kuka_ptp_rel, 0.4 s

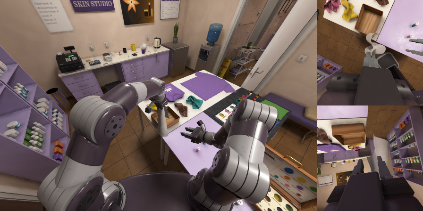R joints 36 8 51 114 97 55 8, 394 -210 1115, 61 55 -56, -67 74 0, 43. L joints -31 5 31 76 -8 47 -12, 480 -40 1279, 34 -9 -94, -71 -68 -19, 2. Torso joints 874. Base. Camera 23 -7 1752, 70 -4 -71, -6 -100 0

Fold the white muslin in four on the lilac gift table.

L: GRIP(0.0)
